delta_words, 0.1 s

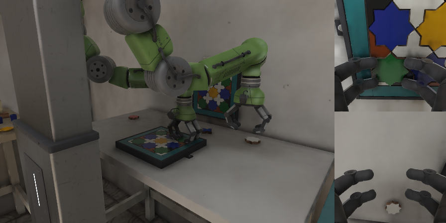R 266 253 710, 0 100 0, -85 0 52, 47, tips 18 -31 131, 18 31 130, -18 31 130, -18 -31 130. L 63 338 831, 0 100 0, -72 0 69, 37, tips 18 27 130, 18 -26 130, -18 -26 130, -18 27 130. Base. Camera 362, 0 25 97, 100 1 0

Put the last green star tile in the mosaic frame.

R right 0t500500500i500499500m500500500r500500500 L right 0 close 2t500501500i500499500m500499500r500501500
